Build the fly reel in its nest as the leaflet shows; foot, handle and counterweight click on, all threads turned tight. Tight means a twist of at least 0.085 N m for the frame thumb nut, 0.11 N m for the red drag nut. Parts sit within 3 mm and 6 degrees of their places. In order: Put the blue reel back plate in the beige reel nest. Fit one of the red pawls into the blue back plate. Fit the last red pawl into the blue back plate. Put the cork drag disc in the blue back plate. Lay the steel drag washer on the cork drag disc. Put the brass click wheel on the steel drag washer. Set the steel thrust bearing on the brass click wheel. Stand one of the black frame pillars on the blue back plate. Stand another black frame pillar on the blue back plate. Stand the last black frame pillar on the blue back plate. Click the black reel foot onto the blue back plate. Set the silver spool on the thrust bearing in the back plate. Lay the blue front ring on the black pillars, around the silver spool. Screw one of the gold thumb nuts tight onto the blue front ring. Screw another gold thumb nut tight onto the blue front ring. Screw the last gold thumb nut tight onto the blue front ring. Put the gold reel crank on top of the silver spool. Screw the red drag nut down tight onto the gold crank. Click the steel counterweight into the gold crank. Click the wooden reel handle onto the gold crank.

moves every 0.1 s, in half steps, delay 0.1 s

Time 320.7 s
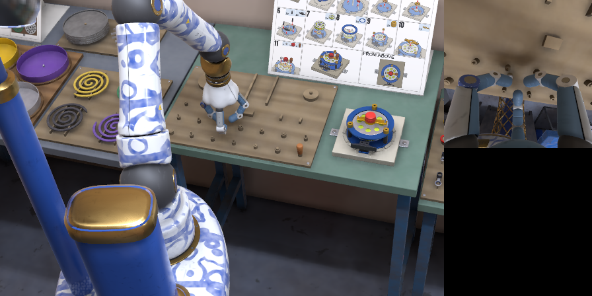C546 R465827583500600500580500440022t500481633i516509632m484509632e437701539

hold
hold
R500500502
hold
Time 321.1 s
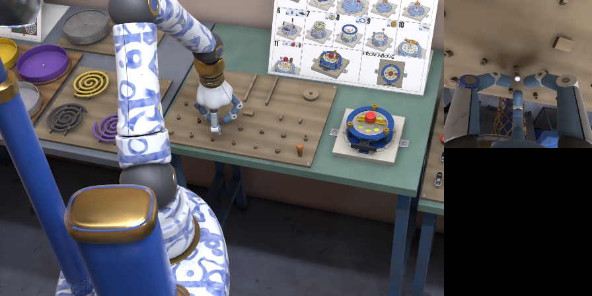C546 R463827584500600500581500442022t500481633i516509632m484509632e436701539

hold
hold
R500502498500498500500
R500508500
R500516500
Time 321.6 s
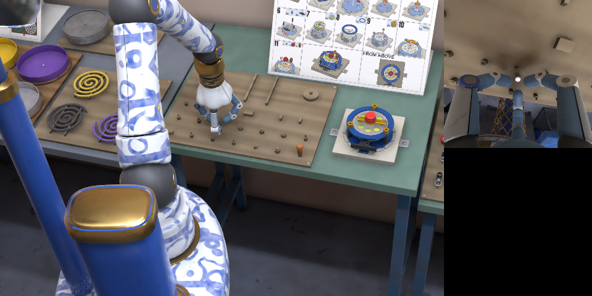C546 R462828584500600500582500442022t500481633i516509632m484509632e436702539

R500520500t500503500i498499500m502499500
R500518500t500505500i496498500m504498500
R500512500t500505500
Rt500504500i496498500m504498500
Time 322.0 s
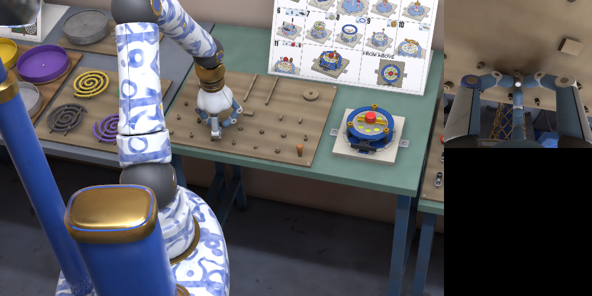C546 R462832584500600500582500442016t500484633i514508632m486508632e436703541

Rt500504500i496498500m504498500
R500500500t500504500i496498500m504498500
Rt500504500i496497500m504498500
Rt500500499i500499500m501500500
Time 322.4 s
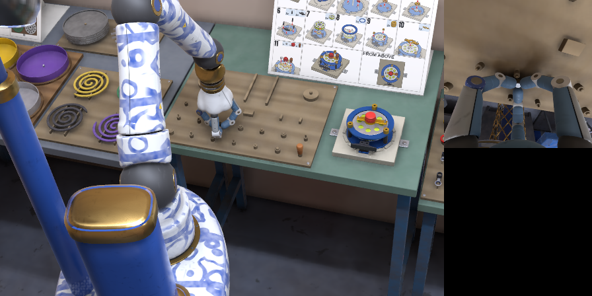C546 R462832584500600500582500442007t500489633i510506633m490506633e436704542

Rt500503497i496497496m505497496
hold
Ri495497497
Rt500503499m505498498
Rt500504498i495497497m505497497
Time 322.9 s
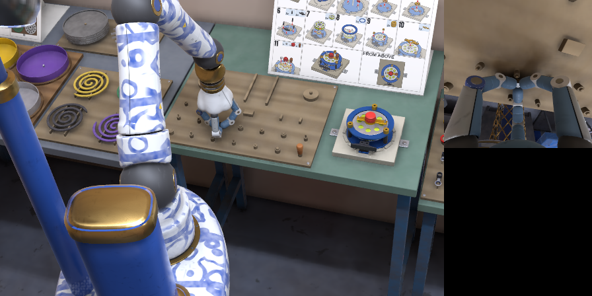C546 R462832584500600500582500442006t500489632i510506632m490505632e436704542

Ri494497497m506497497
Rt500505498i493497496m507496496
R500500500
R500494500t500506496i492496494m508496494
R504484498t500506496i491495494m509495493
R518464498t500507495i490495493m510495492
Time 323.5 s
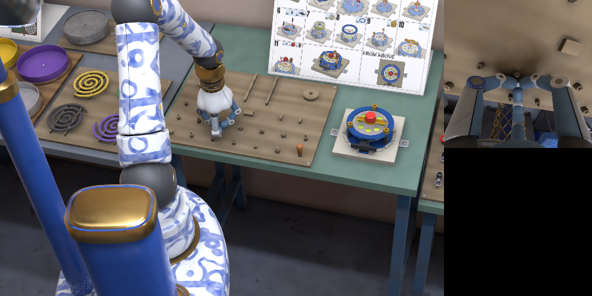C546 R462831584500600500582500442006t500489633i510506632m490505633e436703541

R539448495500498500500
R567438492500494500500t500508494i489494491m511494491
R589438487500492500500
R606450485500492500500t500509494i488493490m513493490
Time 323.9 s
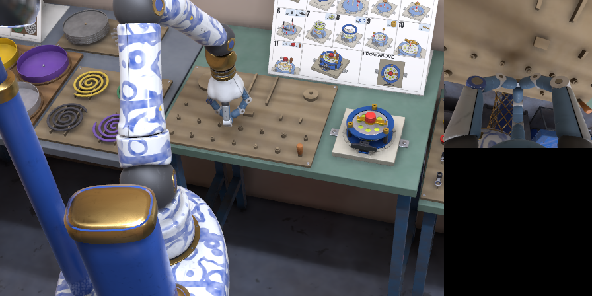C546 R472820583500600500583500444006t500489633i510506632m490505633e439699536

R612466483498490500500
R614484484498490500500t500510493i487492489m513493489
R614494486500492500500
R614500486500492498500
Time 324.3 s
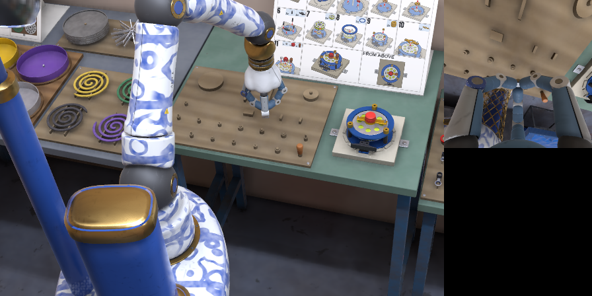C546 R495814580499600500587501450006t500489633i510506632m490505633e449699534

R614500484500490498500
R614500484500490498500
R612498485500490498500
R614498486500492498500
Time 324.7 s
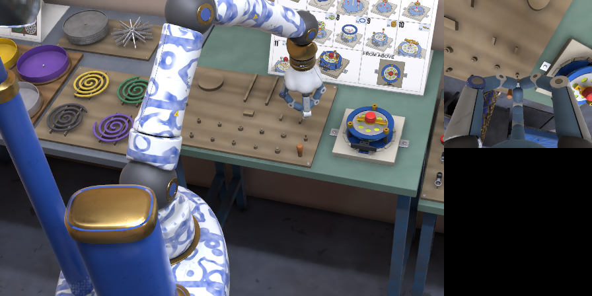C546 R519814577499600500590500456006t500489633i510506632m490505633e462705537

R610500485500492500500
R604500485500492500500
R589500487502492498500
R563500491
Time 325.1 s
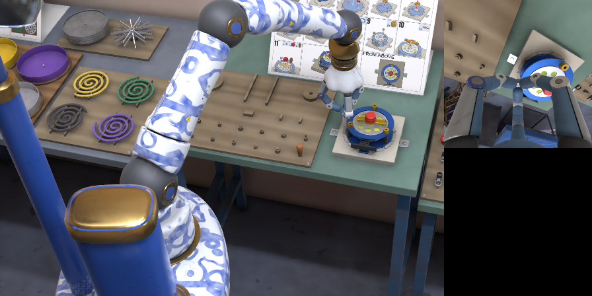C546 R541814574499600499592501462006t500489633i510506632m490505632e477715537

R539500493500496498500
R518500498
hold
hold
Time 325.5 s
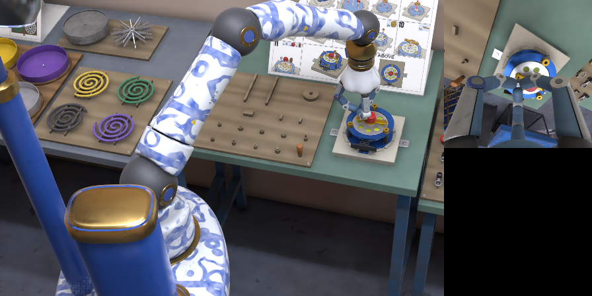C546 R549814573499600500593501464006t500489633i510506632m490505632e483720537

hold
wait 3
R500502500
R500504500
R500506498
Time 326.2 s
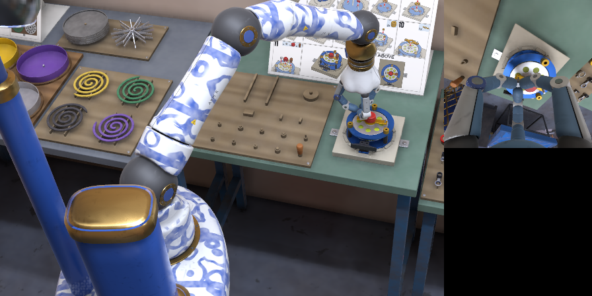C546 R549815573500600500593500464006t500489633i510506632m490505632e483719537

R500506498
R500506500
R500508500
R500508500
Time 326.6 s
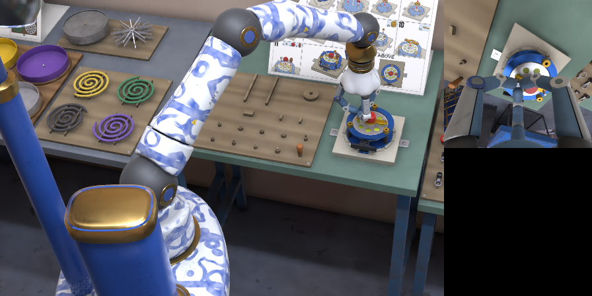C546 R549816573500600500593500464006t500489633i510506632m490505632e483720537

R500508500
R500506500
R500506500
hold
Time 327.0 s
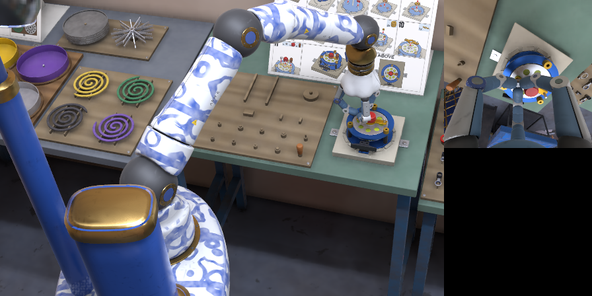C546 R549817573500600500593500464006t500489633i510506632m490505632e484721537

hold
R500504500
R500508500
R500512500
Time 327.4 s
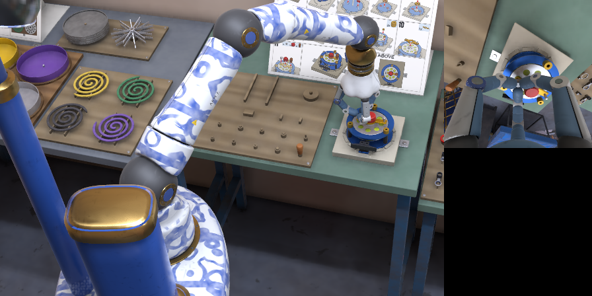C546 R549818573500600500593500464006t500489633i510506632m490505632e484721537

R502514500
R502518500
R502518498
R500518498
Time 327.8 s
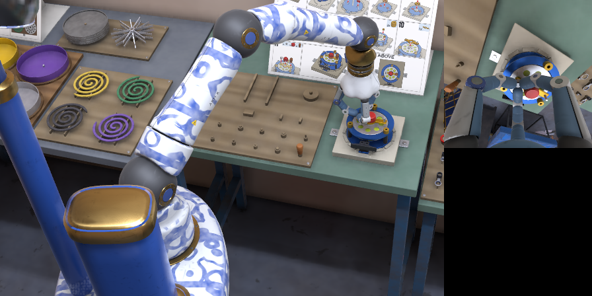C546 R549818573500600500593500464006t500489632i510506632m490505632e484721537

R502520500
hold
hold
R502510498
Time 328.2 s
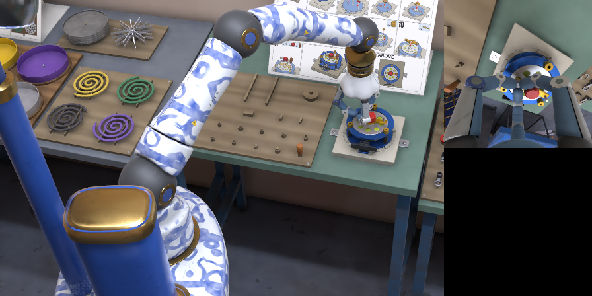C546 R549819573500600500593500464006t500489632i510506631m490505631e484721538

R500502498
R500496498
R500492498
R502490498
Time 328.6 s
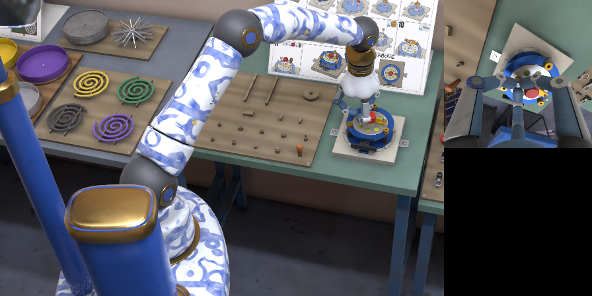C546 R549818573500600500593500464006t500489632i510506632m490505632e484721537

R502490500
hold
hold
hold
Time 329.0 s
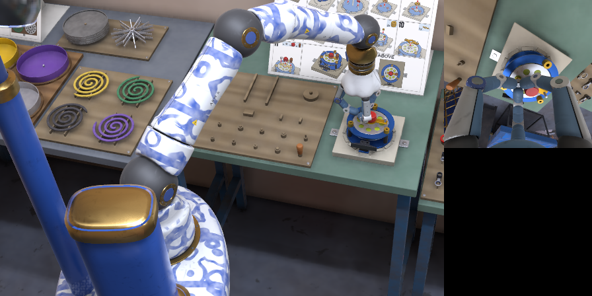C546 R549817573500600500593500464006t500490632i510506632m490506633e484721537

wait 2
R498502500t500505497i493495495m507496495
R498504500t500499500i499500500m501500500
R500504500i501501500m499501500
Rt500498500i502501500m498501500
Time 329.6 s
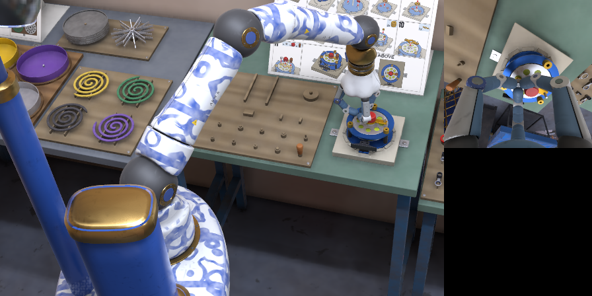C546 R549818573500600500593500464006t500490633i510506633m490506633e484721537

Rt500497500i503502500m497502500
Rt500496500i503502500m497502500
Rt500496500m497502500
R500498500m498501500
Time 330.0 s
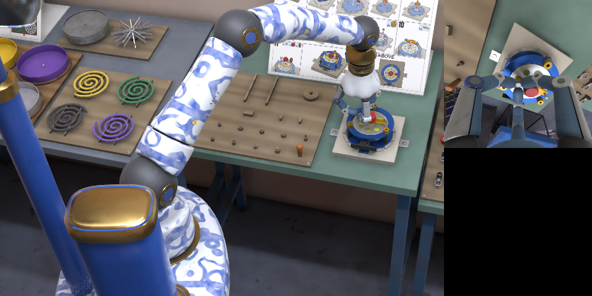C546 R549818573500600500593500464012t500487632i512508633m488507633e484721537

R500492500i501500500
R498484500t500498500i503501500m498501500
R494474498502504500500t500494500i506503500m495503500
R487470493500508500500
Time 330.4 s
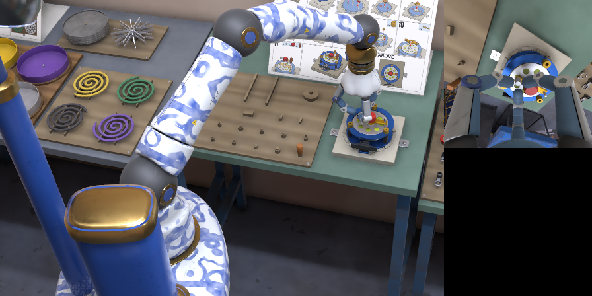C546 R549816573500600500593500464016t500484632i514508633m486508633e483720537

R475476490500514500500m496502500
R465488487500520500500
R454498480500526500500
R444506477500532502500
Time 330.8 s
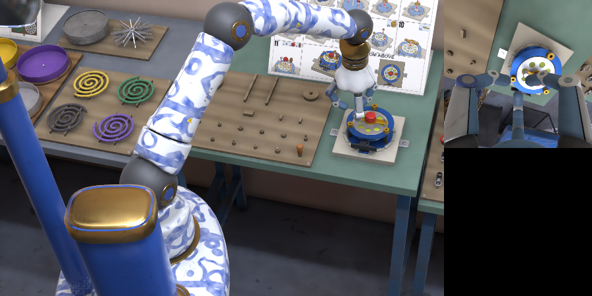C546 R544812571500600500589500455027t500478632i519511633m481511633e479714536

R438514475500536502500
R436520475500536502500
R436524475500536502500
R436526475498536500500
